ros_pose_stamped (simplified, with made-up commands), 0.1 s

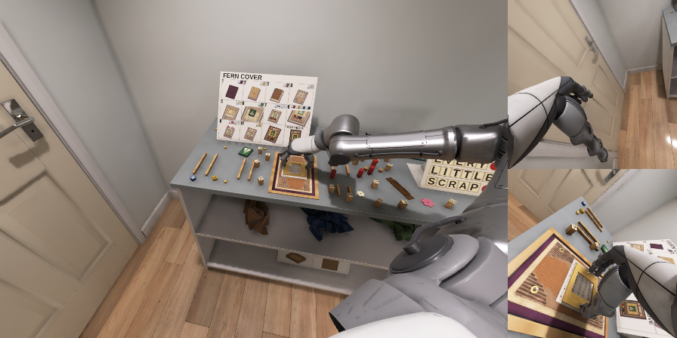R 566 -468 36, 24 -18 -96, 74 67 6, 69, tips 12 8 134, 26 94 136, 7 94 135, -11 43 71. L 424 499 302, 0 0 -100, -100 0 0, 104, tips 9 10 133, 25 -112 135, 7 -113 135, -11 -113 131. Base. Head -29 41. Camera 127 -41 535, 66 -36 -66, -48 -88 0
right_pose: {position: {x: 0.5665, y: -0.4678, z: 0.0358}, orientation: {x: 0.403, y: 0.903, z: -0.033, w: 0.146}}
right_gripper: {position: 0.0691}
right_thumb: {thumb_x: 0.0116, thumb_y: 0.0084, thumb_z: 0.1342}
right_index: {index_x: 0.0258, index_y: 0.0936, index_z: 0.1356}
right_middle: {middle_x: 0.0067, middle_y: 0.0938, middle_z: 0.1353}
right_ring: {ring_x: -0.0106, ring_y: 0.0430, ring_z: 0.0711}
left_pose: {position: {x: 0.4239, y: 0.4985, z: 0.3016}, orientation: {x: 0.707, y: -0.707, z: 0.000, w: 0.001}}
left_gripper: {position: 0.1037}
left_thumb: {thumb_x: 0.0088, thumb_y: 0.0099, thumb_z: 0.1331}
left_index: {index_x: 0.0249, index_y: -0.1125, index_z: 0.1348}
left_middle: {middle_x: 0.0065, middle_y: -0.1126, middle_z: 0.1353}
left_ring: {ring_x: -0.0113, ring_y: -0.1132, ring_z: 0.1313}
base: {forward: 0.0000, left: 0.0000, turn_left: 0.000}
head: {pan: -0.503, tilt: 0.722}

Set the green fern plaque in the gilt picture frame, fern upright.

right_pose: {position: {x: 0.5666, y: -0.4673, z: 0.0399}, orientation: {x: 0.403, y: 0.903, z: -0.033, w: 0.146}}
right_gripper: {position: 0.0697}
right_thumb: {thumb_x: 0.0115, thumb_y: 0.0084, thumb_z: 0.1342}
right_index: {index_x: 0.0258, index_y: 0.0939, index_z: 0.1356}
right_middle: {middle_x: 0.0066, middle_y: 0.0940, middle_z: 0.1352}
right_ring: {ring_x: -0.0106, ring_y: 0.0430, ring_z: 0.0717}
left_pose: {position: {x: 0.4240, y: 0.4986, z: 0.3015}, orientation: {x: 0.707, y: -0.707, z: 0.000, w: 0.001}}
